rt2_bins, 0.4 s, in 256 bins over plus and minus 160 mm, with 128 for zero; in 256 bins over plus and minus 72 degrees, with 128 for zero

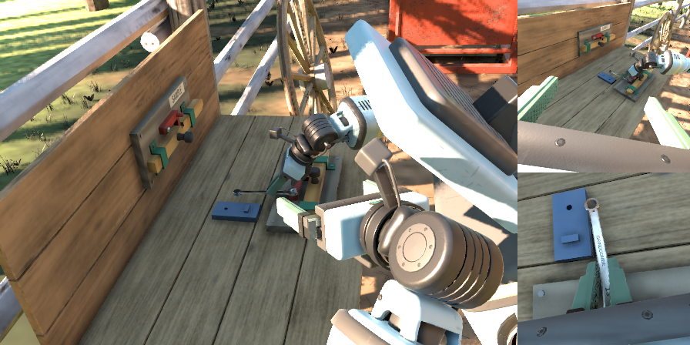R 562 -404 53, 61 5 -79, 8 -100 -1, 13. L 346 144 438, 57 -77 -29, -82 -56 -12, 110. Base. Camera 283 649 812, 24 -80 -54, -97 -23 -9

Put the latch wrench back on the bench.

0 144 135 136 128 128 129 254 128 128 128 128 128 128 0 128 128 128
